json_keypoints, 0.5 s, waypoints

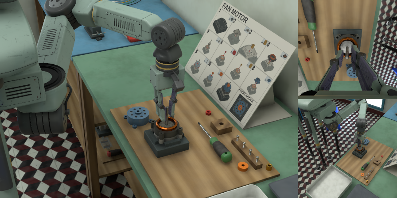R 570 6 127, 0 0 -100, -100 0 0, 21. Base. Camera 122 -944 864, 32 77 -55, 92 -38 0
{"arm": {"points": [570.2, 6.2, 247.2, 590.7, 5.9, 127.2, 549.9, 5.8, 127.2]}, "base": [0.0, 0.0, 0.000]}

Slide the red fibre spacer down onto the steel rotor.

{"arm": {"points": [570.0, 6.2, 266.2, 591.4, 5.9, 146.2, 549.1, 5.8, 146.2]}, "base": [0.1, 0.0, 0.000]}
